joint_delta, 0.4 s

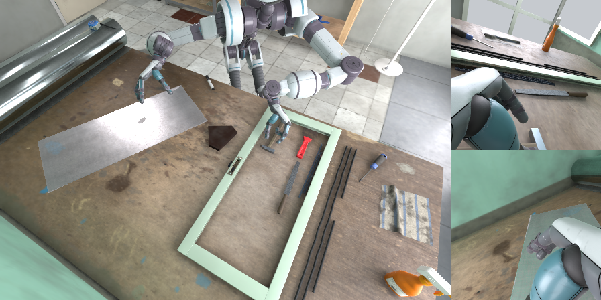R joints -17 49 77 137 47 -74 102, 462 -669 193, 75 11 -65, 14 -99 0, 119, tips 21 -14 152, 30 130 154, 6 130 155. L joints 113 21 -93 114 -164 91 -23, 768 -147 53, 56 -56 -61, -71 -70 -1, 26, tips 22 -26 153, 23 -89 155, 8 -54 93. Torso joints 306. Camera 1395 -576 1018, -54 15 -83, 27 96 0

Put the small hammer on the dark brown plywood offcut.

R500499498500499502500500 L506497485492506489510497t500498500i500500500 T501
